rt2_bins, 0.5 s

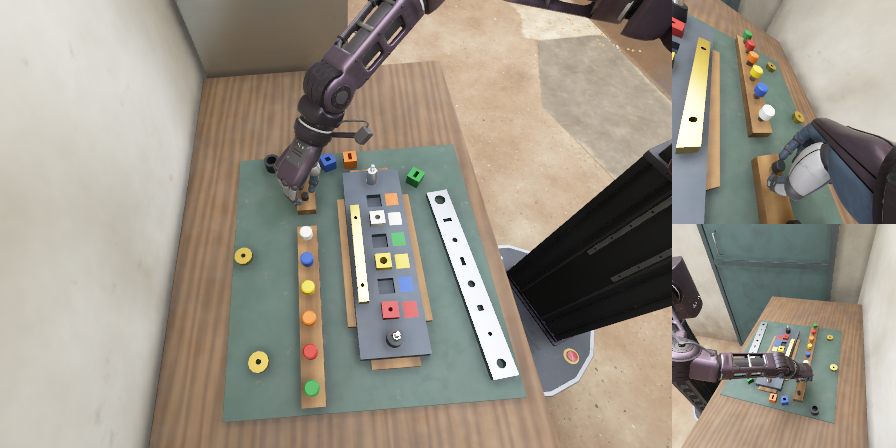R 556 -335 45, 0 0 -100, 91 42 0, 13, tips 12 22 104, 13 57 105, 5 37 63, -8 34 55, -18 33 50. Base. Camera 630 17 599, -16 -43 -89, -91 41 -3

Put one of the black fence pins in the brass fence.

0 128 128 128 128 128 128 255 128 134 128 128 123 128 128 128 128 128 128 128 128 128 128 128 128 128
